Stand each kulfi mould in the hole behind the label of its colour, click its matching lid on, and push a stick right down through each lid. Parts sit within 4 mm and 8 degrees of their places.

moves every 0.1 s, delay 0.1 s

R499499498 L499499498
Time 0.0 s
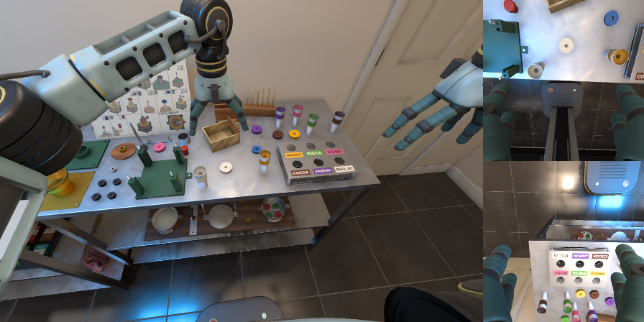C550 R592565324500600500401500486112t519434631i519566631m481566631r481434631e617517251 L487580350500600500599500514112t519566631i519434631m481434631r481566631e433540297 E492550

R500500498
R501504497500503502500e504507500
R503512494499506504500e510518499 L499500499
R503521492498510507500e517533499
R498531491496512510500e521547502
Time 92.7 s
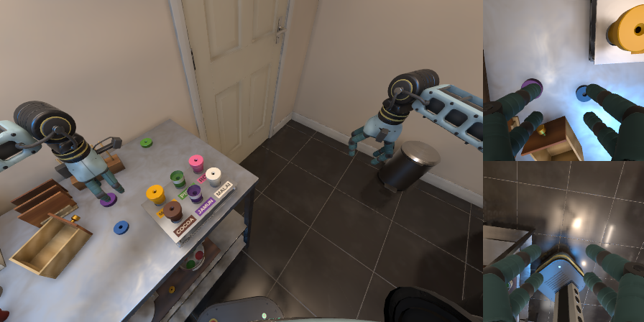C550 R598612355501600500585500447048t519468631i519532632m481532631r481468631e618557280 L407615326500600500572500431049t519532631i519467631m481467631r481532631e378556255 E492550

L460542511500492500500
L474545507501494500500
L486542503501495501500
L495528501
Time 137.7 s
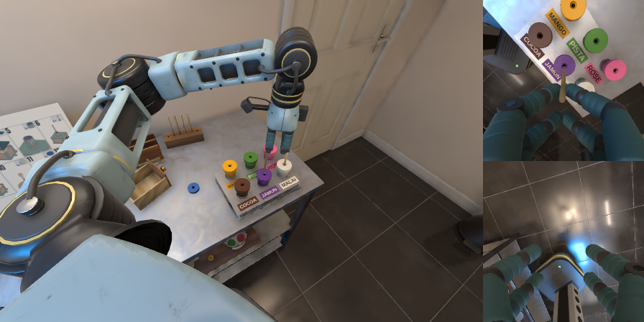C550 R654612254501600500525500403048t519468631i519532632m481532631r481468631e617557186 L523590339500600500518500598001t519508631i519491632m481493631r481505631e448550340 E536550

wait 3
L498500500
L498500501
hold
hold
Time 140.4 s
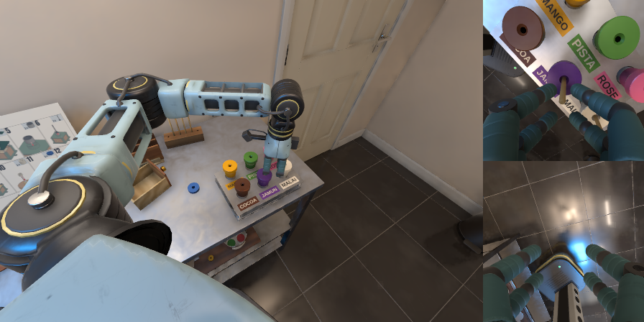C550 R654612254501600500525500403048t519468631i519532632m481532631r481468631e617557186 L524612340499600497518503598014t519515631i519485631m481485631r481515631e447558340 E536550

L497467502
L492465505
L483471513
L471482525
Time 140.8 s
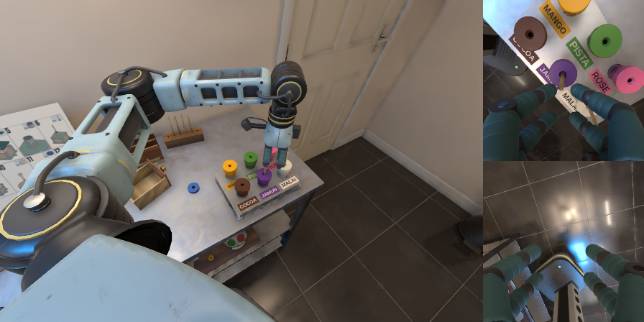C550 R654612254501600500525500403048t519468631i519532632m481532631r481468631e617557186 L523603341499600497518503598014t519515631i519485631m481485631r481515631e447555340 E536550

L460491536501500500500
L452497543
L450500545
L449500545
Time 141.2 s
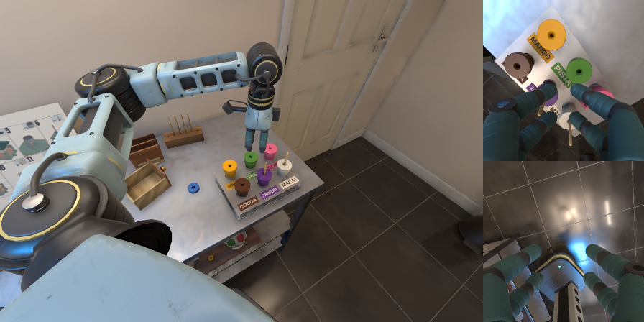C550 R654612254501600500525500403048t519468631i519532632m481532631r481468631e618557186 L510599353500600498518502598014t519515631i519485631m481485631r481515631e437554338 E536550

L450500545
L450500545501500500500
L450500545
L449500545
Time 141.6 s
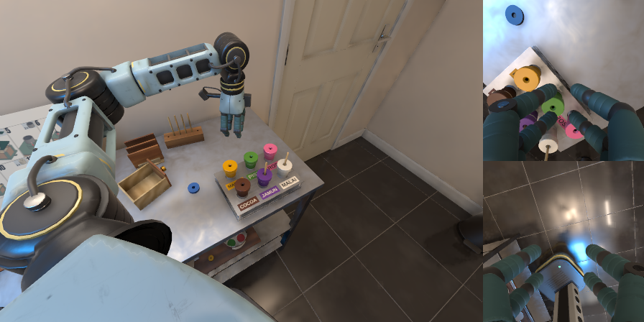C550 R654612254501600500525500403048t519468631i519532632m481532631r481468631e618557186 L493599369500600498518502598014t519515631i519485631m481485631r481515631e427554335 E536550

L449500545
L450500545502500500500
L451500545e496497499
L451500545e501497501
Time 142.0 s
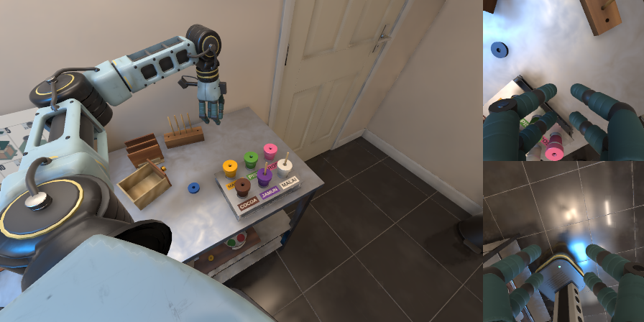C550 R654612254501600500525500403048t519468631i519532632m481532631r481468631e618557186 L476600384501600498518502598014t519515631i519485631m481485631r481515631e422554332 E536550

L451501544e506497504
L453503543e511499507
L459507537e513500507
L471513526502500501500
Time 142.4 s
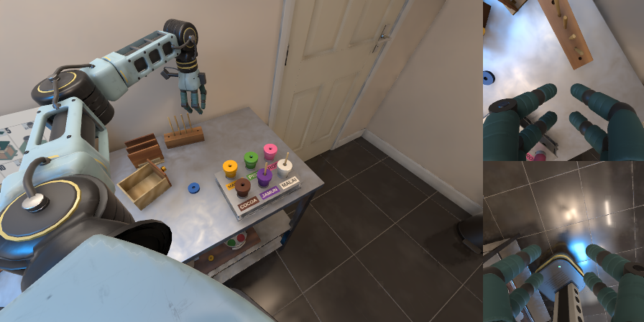C550 R654612254501600500525500403048t519468631i519532632m481532631r481468631e618557186 L460601400501600498518501598014t519515631i519485631m481485631r481515631e423553333 E536550

L483515515
L493511506
hold
hold
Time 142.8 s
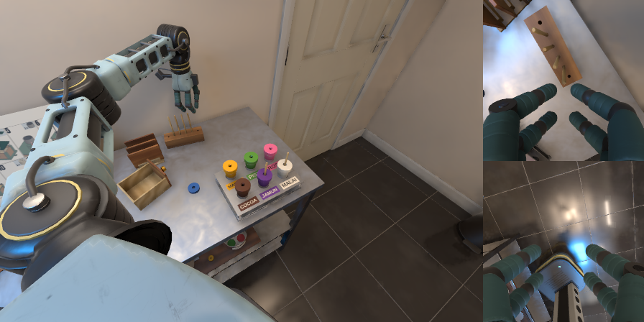C550 R654612254501600500525499403048t519468631i519532632m481532631r481468631e618557186 L454605405500600500518500598014t519515631i519485631m481485631r481515631e426554334 E536550

L500500499
hold
L500501499
L500509499
L501520498500499500500
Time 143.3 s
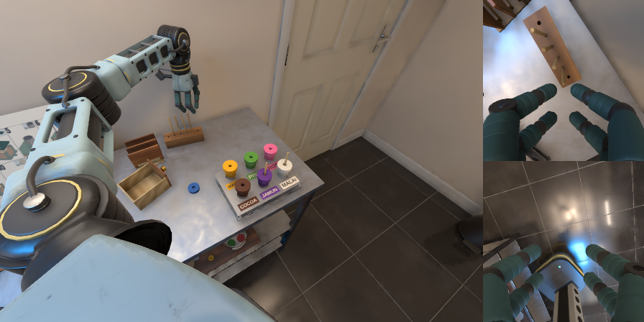C550 R654612254501600500525499403048t519468631i519532632m481532631r481468631e618557186 L454605405500600500518500598014t519515631i519485631m481485631r481515631e426554334 E536550

L501528499
L501531499
L500523499
L500514499t500495500i500504500m500505500r500495500
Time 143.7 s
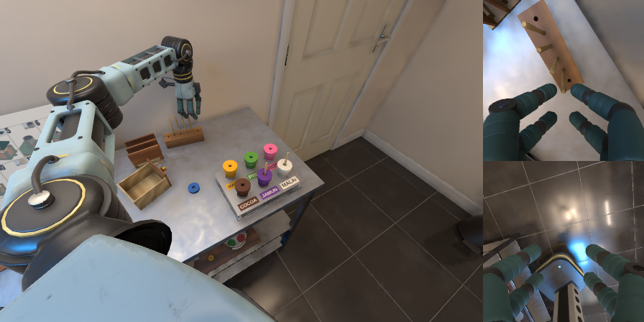C550 R654612254501600500525499403048t519468631i519532632m481532631r481468631e618557186 L454613405500600500517500599014t519515631i519485631m481485631r481515631e426556334 E536550

L499506498
L499503499t500495500i500504500r500495500
Lt500495500i500504500m500505500r500495500
L500500499t500495500i500504500m500505500r500495500
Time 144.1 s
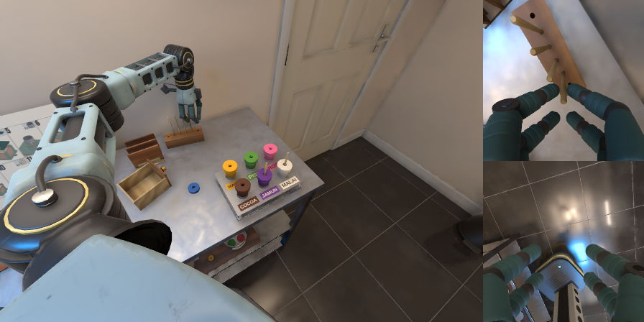C550 R654612254501600500525499403048t519468631i519532632m481532631r481468631e618557186 L454617405500600500517500599006t519511631i519488631m481489631r481511631e426557334 E536550

Li500502500m500505500r500495500
Lt500498499m500501499r500499499
Lt500497498i500504498m500502498r500497498
Li500505498
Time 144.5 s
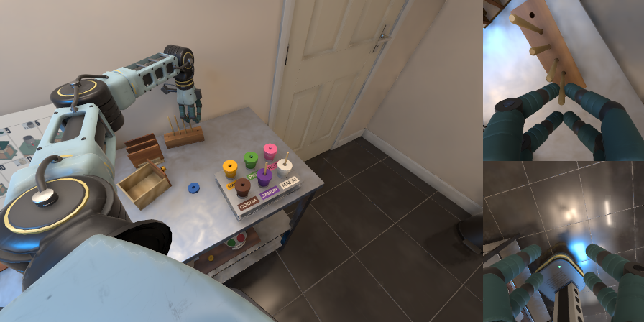C550 R654612254501600500525499403048t519468631i519532632m481532631r481468631e618557186 L454617405500600500517500599003t519508632i519489632m481493631r481507631e426557334 E536550

Lt500498499m500502499
Li500504498r500498499
L500499498
hold
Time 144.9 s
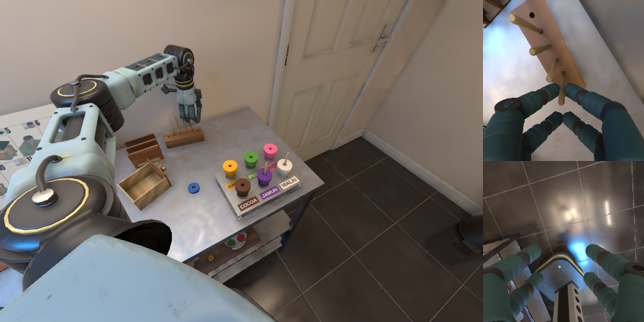C550 R654612254501600500525499403048t519468631i519532632m481532631r481468631e618557186 L454618405500600500517500599003t519508631i519489631m481492630r481506630e426557334 E536550

hold
hold
L499484499
L500469498t500496498i500507497m500505498r500496498
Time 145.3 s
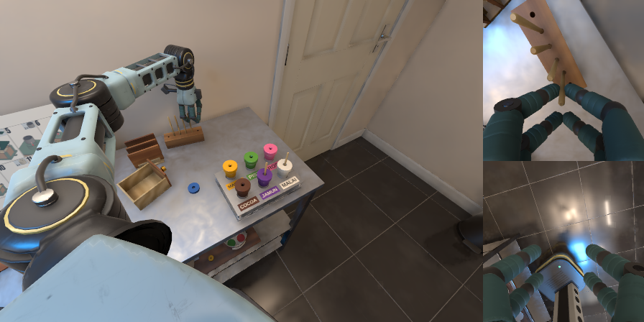C550 R654612254501600500525499403048t519468631i519532632m481532631r481468631e618557186 L455617405500600500517500599003t519508631i519489631m481492630r481506630e426557334 E536550

L503456494r500495498
L508455487m500505498
L517461474m500505498
L526469461i500507498
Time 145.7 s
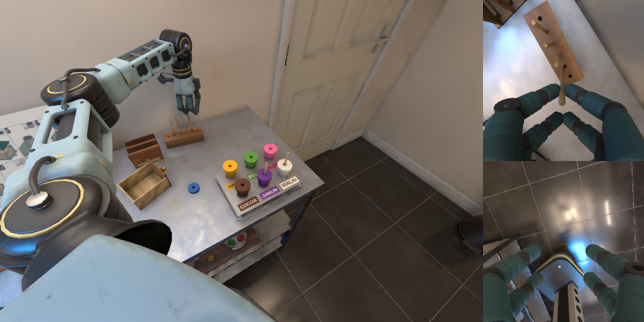C550 R654612254501600500525499403048t519468631i519532632m481532631r481468631e618557186 L456606404500600500517500599002t519508631i519490631m481493630r481506630e424554333 E536550

L532477452
L535483447
L536487445
L537489445
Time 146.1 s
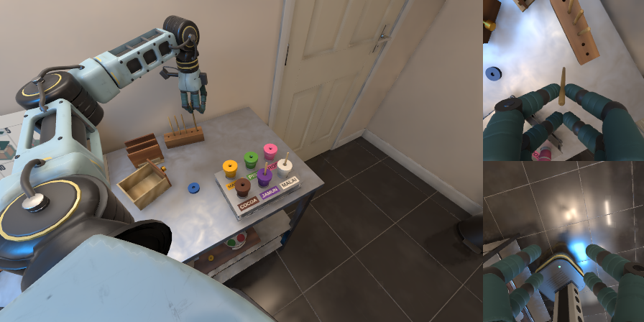C550 R654612254501600500525499403048t519468631i519532632m481532631r481468631e618557186 L465596390500600501517499599002t519508631i519490631m481493630r481506630e418553330 E536550

L537490445
L537490445
L537490445e505496502
L537490445e508495505
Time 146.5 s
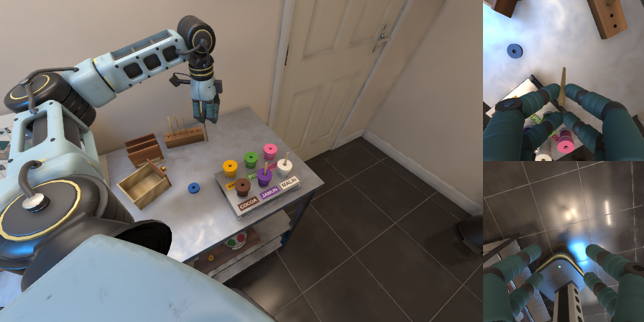C550 R654612254501600500525499403048t519468631i519532632m481532631r481468631e618557186 L478593372500600501517499599002t519508631i519490631m481493630r481506630e416552328 E536550

L537490445
L537490445
L537490445
L536490445
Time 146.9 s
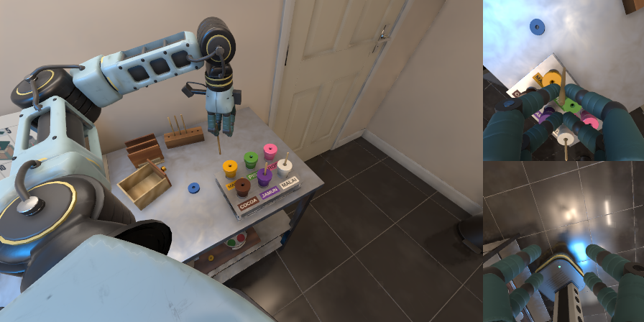C550 R654612254501600500525499403048t519468631i519532632m481532631r481468631e618557186 L490589353500600501517499599002t519508631i519490631m481493630r481506630e419551330 E536550

L535491447
L532495451
L525504463
L516512475
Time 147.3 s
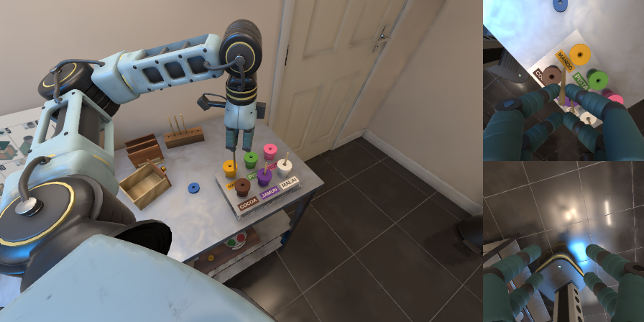C550 R654612254501600500525499403048t519468631i519532632m481532631r481468631e618557186 L502586336499600501517499599002t519508631i519490631m481493630r481506630e428550335 E536550

L507512487
hold
L499502498
hold
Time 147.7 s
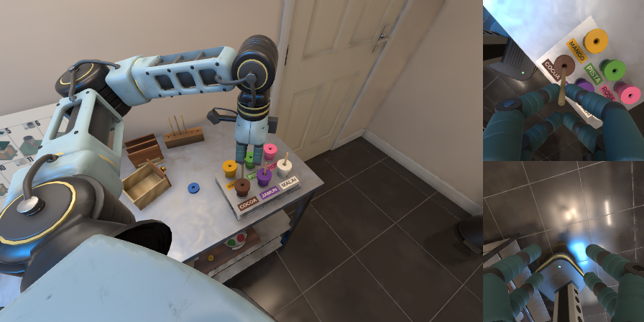C550 R654612254501600500525499403048t519468631i519532632m481532631r481468631e617557186 L506590330500600500517500599002t519508631i519490631m481493630r481506630e432551337 E536550

hold
L500509502498500498500e494499498
L500519504496500496500e492505497
L500529504e491509497
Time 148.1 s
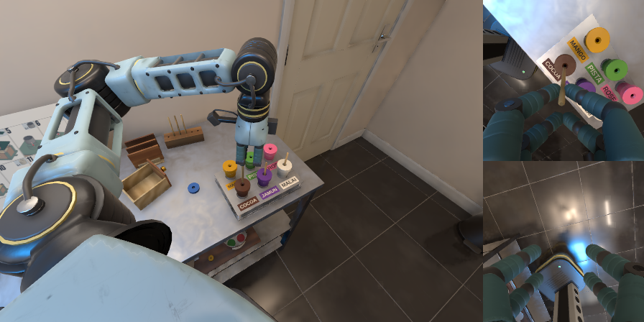C550 R654612254501600500525500403048t519468631i519532632m481532631r481468631e617557186 L507591330501600499517501599002t519508631i519490631m481493630r481506630e432551337 E536550

L499534502e494510498
L499536500e495512498
L499536499e498511499
L499534499
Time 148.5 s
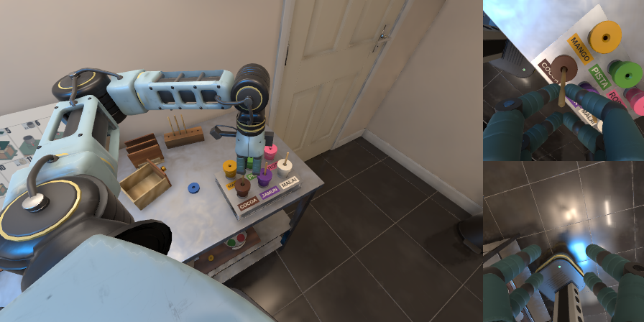C550 R654612254501600500525500403048t519468631i519532632m481532631r481468631e618557186 L507603331503600496517503598002t519508631i519490631m481493630r481506630e429554336 E536550

L499531499t500497500i500506498m500504499r500496499
L498521499t500499500i500502500m500501500r500499500
L498511500t500501500i500499500m500499500r500501500
Lt500503500i500497500m500497500r500503500
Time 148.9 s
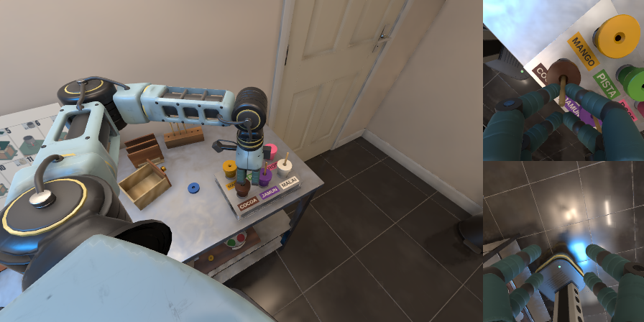C550 R654612254501600500525500403048t519468631i519532632m481532631r481468631e618557186 L507612331503600496517503598003t519508632i519489631m481493631r481506631e429557335 E536550

L499501500t500505500i500495500m500495500r500505500
Lt500506500i500494500m500494500r500507500
Li500498499
Lr500504500
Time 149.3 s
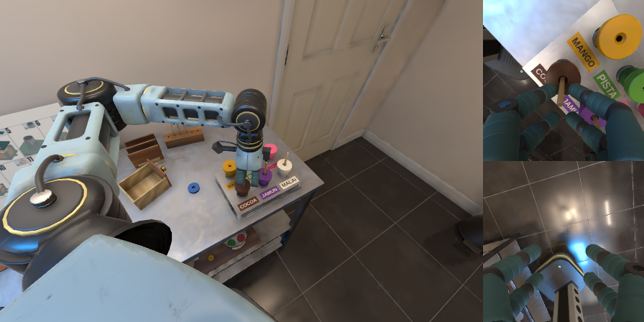C550 R654612254501600500525500403048t519468631i519532632m481532631r481468631e618557186 L507613331503600497517503598013t519514631i519484631m481488631r481512631e428557335 E536550

Li500501500
L499491499m500499500
L499477499r500501500
L497467501
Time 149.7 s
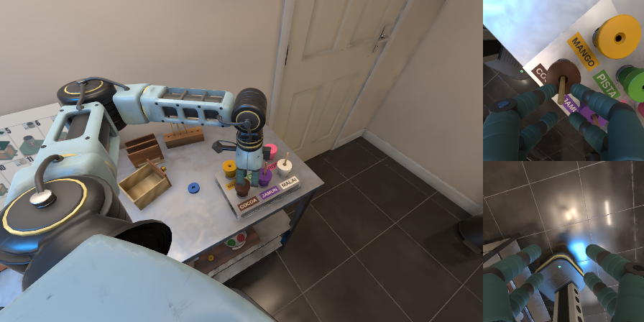C550 R654612254501600500525499403048t519468631i519532632m481532631r481468631e618557186 L507612331503600497517503598014t519515631i519485631m481486631r481514631e428557335 E536550

L494465505
L486472515
L476482529
L466491541
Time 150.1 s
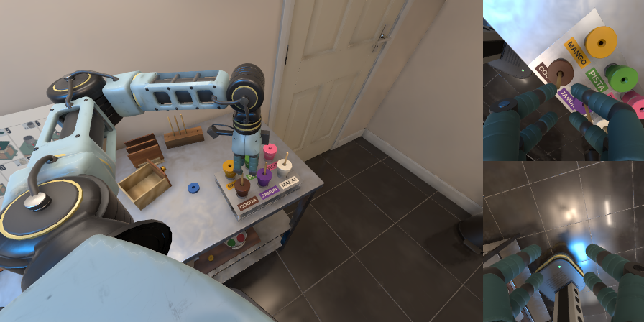C550 R654612254501600500525500403048t519468631i519532632m481532631r481468631e617557187 L504601334503600497517503598014t519515631i519485631m481485631r481515631e427554335 E536550

L460497548501500501500
L458500550
L458501550
L457501550
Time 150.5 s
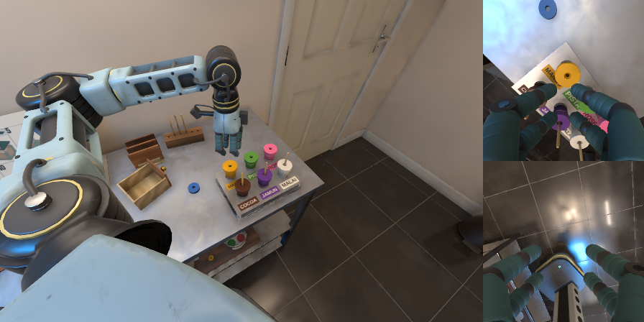C550 R654612254501600500525500403048t519468631i519532632m481532631r481468631e618557186 L492600350503600497517503598014t519515631i519485631m481485631r481515631e418553330 E536550

L457500551502500501500
L457500551
L457500551502500502500
L457501551
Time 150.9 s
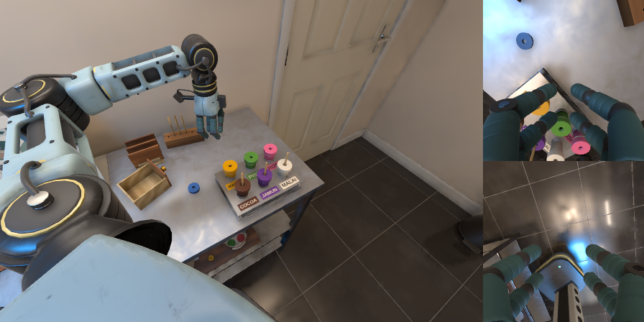C550 R654612254501600500525500403048t519468631i519532632m481532631r481468631e618557186 L478600367503600497517502598014t519515631i519485631m481485631r481515631e413553326 E536550

L458501551
L458501551
Re501500501 L458501551502500501500e511498508
L459502549
